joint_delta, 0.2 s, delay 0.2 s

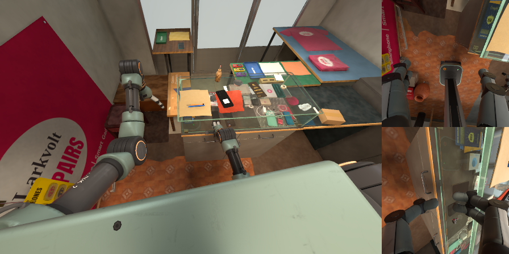R joints -10 -1 102 -5 -56 8, 501 -245 288, 59 -6 -81, 80 -11 59, 24, tips 0 -21 129, 12 20 131, -12 20 130. L joints 43 -14 70 -11 -113 95, 607 129 474, 0 0 -100, 0 -100 0, 126, tips 0 75 145, 12 -74 147, -12 -74 147. Torso joints 945. Base. Camera 120 -13 1015, 51 -10 -85, -19 -98 0

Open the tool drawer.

R493532380507652524501t500499500i500500499m500500500 L499500502500499500500 B500500500
